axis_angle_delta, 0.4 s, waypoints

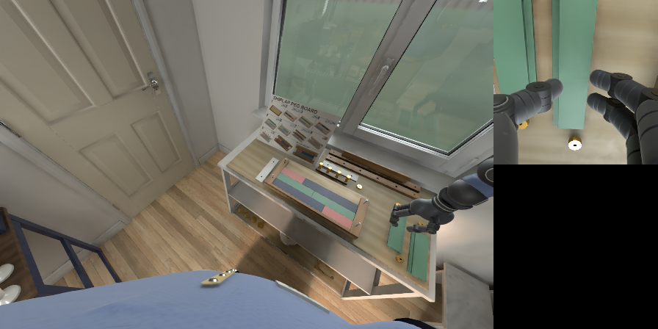R 534 -580 813, 0 0 -100, 41 91 0, 30, tips 0 -27 177, 15 26 178, -15 25 178. Base. Camera 130 8 1517, 63 15 -76, 23 -97 -1

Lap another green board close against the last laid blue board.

position: 0.0 0.1 -3.0; rotation: -0.46 -0.63 0.62 1.0; gripper: 3.0; thumb: 0.0 0.0 0.0; index: 0.0 0.0 0.1; middle: 0.0 0.0 0.1
base: 0.0 0.0 0.0
